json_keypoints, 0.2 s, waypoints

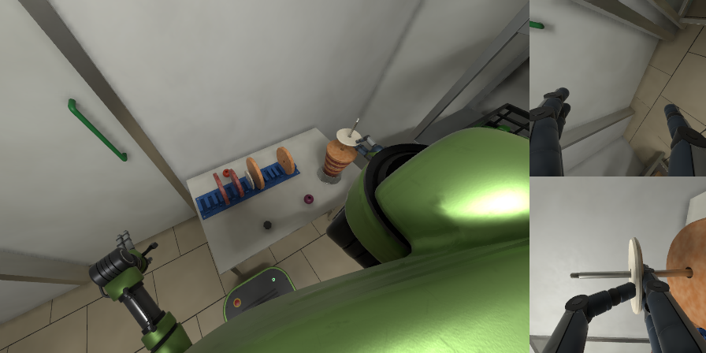R 426 -706 345, 100 1 5, 6 -4 -100, 6, tips 0 14 126, 12 37 158, -12 37 158. L 478 334 183, 74 22 -64, -61 -17 -77, 126, tips 0 75 145, 12 -74 147, -12 -74 147. Base. Head -29 56. Camera 95 -36 922, 49 -27 -83, -48 -88 0
{"right": {"points": [306.0, -706.7, 337.9, 425.1, -705.0, 357.4, 426.5, -706.1, 331.6], "thumb": [0.0, 14.3, 126.2], "index": [11.5, 37.5, 157.7], "middle": [-11.5, 37.2, 157.8]}, "left": {"points": [388.9, 308.2, 258.8, 433.2, 321.5, 126.1, 522.5, 347.0, 238.9], "thumb": [0.0, 75.2, 145.4], "index": [11.5, -74.1, 146.5], "middle": [-11.5, -74.1, 146.5]}, "base": [0.0, 0.0, 0.000], "head": [-0.499, 0.971]}

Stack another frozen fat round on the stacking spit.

{"right": {"points": [306.4, -706.1, 276.4, 425.7, -704.4, 292.7, 426.7, -705.2, 272.8], "thumb": [0.0, 27.6, 110.2], "index": [11.5, 27.2, 157.9], "middle": [-11.5, 27.1, 158.0]}, "left": {"points": [389.7, 308.5, 259.8, 432.3, 321.7, 126.6, 523.0, 347.2, 238.3]}, "base": [0.0, 0.5, 0.000], "head": [-0.487, 0.977]}
